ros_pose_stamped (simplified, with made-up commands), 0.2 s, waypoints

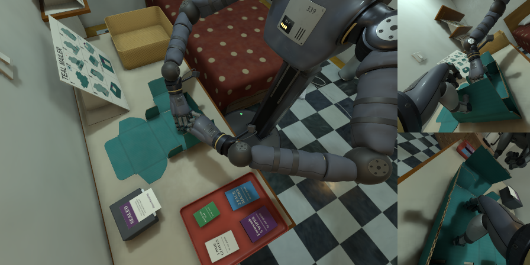R 518 -70 815, 2 1 -100, 18 98 1, 88, tips 11 -5 124, 20 97 125, 3 98 124, -12 99 122, -28 98 106. L 532 48 934, 14 -57 -81, -20 79 -59, 28, tips 15 -17 106, 16 -77 107, 6 -44 74, -10 -40 66, -21 -39 59. Camera 714 338 1513, -27 -39 -88, -85 52 3
right_pose: {position: {x: 0.5181, y: -0.0699, z: 0.8155}, orientation: {x: 0.088, y: 0.996, z: 0.005, w: 0.012}}
right_gripper: {position: 0.0877}
right_thumb: {thumb_x: 0.0111, thumb_y: -0.0051, thumb_z: 0.1237}
right_index: {index_x: 0.0198, index_y: 0.0970, index_z: 0.1254}
right_middle: {middle_x: 0.0026, middle_y: 0.0982, middle_z: 0.1241}
right_ring: {ring_x: -0.0124, ring_y: 0.0988, ring_z: 0.1217}
right_little: {little_x: -0.0278, little_y: 0.0976, little_z: 0.1058}
left_pose: {position: {x: 0.5318, y: 0.0481, z: 0.9338}, orientation: {x: -0.117, y: 0.944, z: -0.305, w: 0.037}}
left_gripper: {position: 0.0279}
left_thumb: {thumb_x: 0.0153, thumb_y: -0.0173, thumb_z: 0.1064}
left_index: {index_x: 0.0162, index_y: -0.0767, index_z: 0.1072}
left_middle: {middle_x: 0.0062, middle_y: -0.0436, middle_z: 0.0742}
left_ring: {ring_x: -0.0097, ring_y: -0.0400, ring_z: 0.0663}
left_little: {little_x: -0.0214, little_y: -0.0392, little_z: 0.0593}

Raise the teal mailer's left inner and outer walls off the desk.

right_pose: {position: {x: 0.5113, y: -0.0753, z: 0.7915}, orientation: {x: 0.083, y: 0.997, z: -0.001, w: 0.000}}
right_gripper: {position: 0.0857}
right_thumb: {thumb_x: 0.0150, thumb_y: -0.0030, thumb_z: 0.1242}
right_index: {index_x: 0.0208, index_y: 0.0975, index_z: 0.1255}
right_middle: {middle_x: 0.0044, middle_y: 0.0975, middle_z: 0.1251}
right_ring: {ring_x: -0.0125, ring_y: 0.0986, ring_z: 0.1217}
right_little: {little_x: -0.0281, little_y: 0.0998, little_z: 0.1051}
left_pose: {position: {x: 0.5342, y: 0.0259, z: 0.9361}, orientation: {x: -0.117, y: 0.938, z: -0.323, w: 0.039}}
left_gripper: {position: 0.0274}
left_thumb: {thumb_x: 0.0153, thumb_y: -0.0174, thumb_z: 0.1064}
left_index: {index_x: 0.0162, index_y: -0.0768, index_z: 0.1073}
left_middle: {middle_x: 0.0062, middle_y: -0.0438, middle_z: 0.0735}
left_ring: {ring_x: -0.0097, ring_y: -0.0402, ring_z: 0.0660}
left_little: {little_x: -0.0213, little_y: -0.0393, little_z: 0.0597}
